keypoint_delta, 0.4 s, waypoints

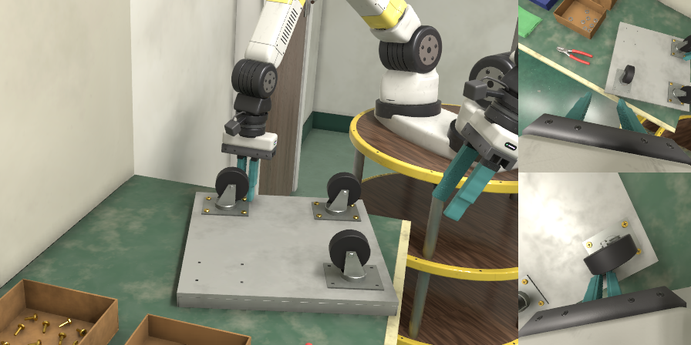R 4 610 1277, -2 100 -5, -96 -1 27, 11. L 323 427 904, -41 91 -1, -2 0 100, 56. Camera 655, 2 40 92, 100 -6 0

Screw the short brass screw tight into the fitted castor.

R508501494491499475500500535 L500500500
